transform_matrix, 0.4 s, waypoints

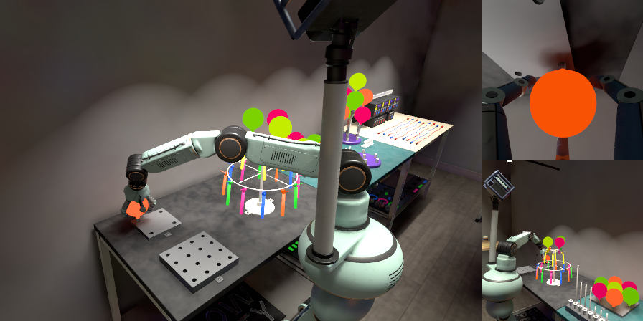R 646 403 873, 45 -12 -89, 66 72 23, 89, tips 0 -52 146, 46 26 147, -45 26 146. Base. Camera -385 866 1579, 63 -65 -42, -70 -71 4
matrix: -0.608 0.657 0.446 0.646 0.686 0.718 -0.122 0.403 -0.400 0.232 -0.887 0.873; gripper: 0.089; thumb: 0.000 -0.052 0.146; index: 0.046 0.026 0.147; middle: -0.045 0.026 0.146
base: 0.000 0.000 0.000

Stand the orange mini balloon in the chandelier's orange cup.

matrix: -0.608 0.657 0.446 0.646 0.686 0.718 -0.121 0.403 -0.400 0.232 -0.887 0.873; gripper: 0.072; thumb: 0.000 -0.041 0.145; index: 0.039 0.023 0.146; middle: -0.040 0.023 0.147
